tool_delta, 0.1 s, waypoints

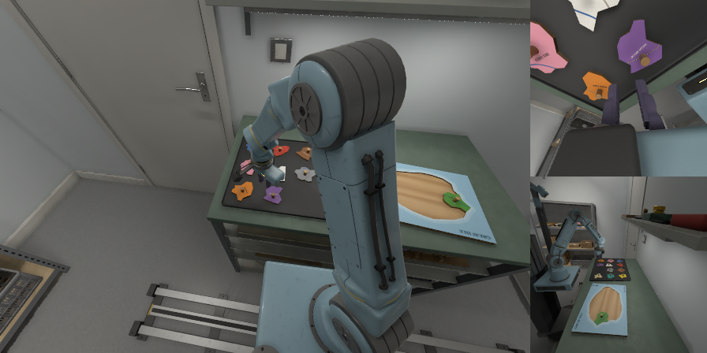R -9 554 411, 1 100 0, 73 -1 -68, 22. Base. Camera 637, 0 79 61, 100 0 0

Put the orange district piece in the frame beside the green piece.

R470463505501500499500 B500500500
